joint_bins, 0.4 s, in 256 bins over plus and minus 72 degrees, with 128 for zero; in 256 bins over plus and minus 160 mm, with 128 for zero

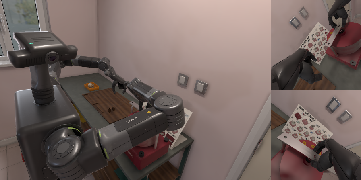R joints 108 15 -101 97 69 -76 85, 498 21 303, 0 0 -100, 100 2 0, 26, tips 15 27 124, 23 68 125, 6 68 125, -10 43 56, -22 42 51. L joints 128 65 -121 111 95 -53 17, 465 269 332, 0 0 -100, -89 46 0, 29, tips 15 -16 124, 15 -77 125, 6 -44 74, -10 -40 66, -22 -39 60. Torso joints 381. Base. Camera -45 -549 812, 56 71 -43, 80 -59 8

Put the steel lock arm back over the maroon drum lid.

127 128 128 128 128 129 128 30 128 128 128 128 128 128 128 128 128 128 128 128 128 128 128 128 128 128 128 128 128 128 78 128 128 128 128 128 128 128 128 128 128 128 128 128 128 128 128 128 128 128
